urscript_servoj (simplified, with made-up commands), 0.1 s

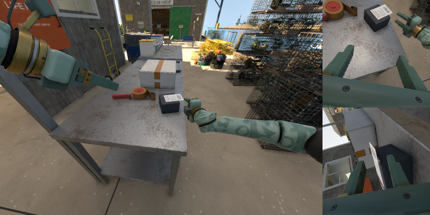R joints 94 39 -97 99 11 -58 20, 735 -141 848, 95 18 -25, -24 -6 -97, 39. L joints 148 62 -96 130 -107 70 21, 514 159 1080, 63 -44 -64, -57 -82 0, 77. Torso joints 162. Base. Head 0 38. Camera 238 0 1205, 79 0 -61, 0 -100 0
right: servoj([1.6424, 0.6721, -1.6863, 1.7251, 0.1853, -1.0202, 0.3507])
right: rq_move(165)
left: servoj([2.5748, 1.0886, -1.6736, 2.2656, -1.8612, 1.2219, 0.3733])
left: rq_move(76)
set_torso([0.162])
set_base([0.000, 0.000, 0.0000])
set_head([0.0015, 0.6596])

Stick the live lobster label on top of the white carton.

right: servoj([1.6217, 0.6456, -1.6747, 1.6602, 0.1212, -0.9786, 0.3693])
left: servoj([2.5733, 1.0887, -1.6744, 2.2647, -1.8613, 1.2209, 0.3727])
set_base([0.000, 0.000, 0.0003])
set_head([-0.0004, 0.6596])
